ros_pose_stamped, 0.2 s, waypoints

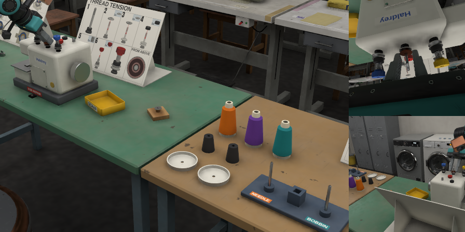R 453 -208 220, 59 -18 -78, 29 96 0, 25. Camera -930 -1293 819, 81 34 -47, 39 -92 0
pose: {position: {x: 0.4534, y: -0.2076, z: 0.2196}, orientation: {x: 0.139, y: 0.934, z: -0.050, w: 0.326}}
gripper: {position: 0.0248}

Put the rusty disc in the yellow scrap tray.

pose: {position: {x: 0.4533, y: -0.2077, z: 0.2471}, orientation: {x: 0.139, y: 0.934, z: -0.050, w: 0.327}}
gripper: {position: 0.0000}
